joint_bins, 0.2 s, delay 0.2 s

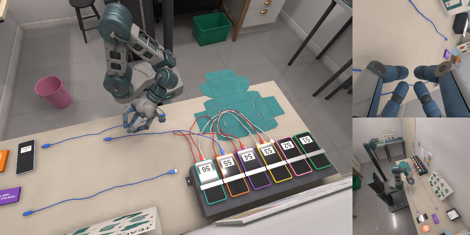R joints 52 -123 4 141 69 58 132, 374 -129 947, 29 -71 -64, -49 -68 54, 20, tips 0 -20 157, 20 0 158, 0 19 158, -19 0 158. Torso joints 520. Base. Camera 779 -64 1668, -47 17 -86, 29 96 2

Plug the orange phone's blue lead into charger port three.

156 129 140 124 114 123 141 32 128 128 128 128 128 128 128 128 128 128 128 128 128 128 128 128
